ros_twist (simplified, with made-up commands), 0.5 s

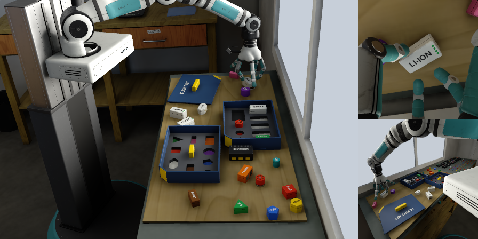R 603 457 864, 0 0 -100, 74 67 0, 52, tips 0 -34 147, 111 -36 130, 20 28 146, -20 28 146, -113 -37 129. Base. Camera 1053 -1244 1708, -37 77 -52, 92 39 -8

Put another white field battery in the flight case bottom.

twist: {linear: {x: 0.001, y: 0.000, z: -0.038}, angular: {x: 0.00, y: -0.02, z: 0.00}}
gripper: {position: 0.036}
thumb: {thumb_x: 0.000, thumb_y: 0.017, thumb_z: 0.000}
index: {index_x: -0.002, index_y: 0.000, index_z: 0.002}
middle: {middle_x: -0.010, middle_y: -0.014, middle_z: 0.000}
ring: {ring_x: 0.010, ring_y: -0.013, ring_z: 0.000}
little: {little_x: 0.000, little_y: 0.000, little_z: 0.000}
cmd_vel: {linear: {x: 0.000, y: 0.000}, angular: {z: 0.000}}
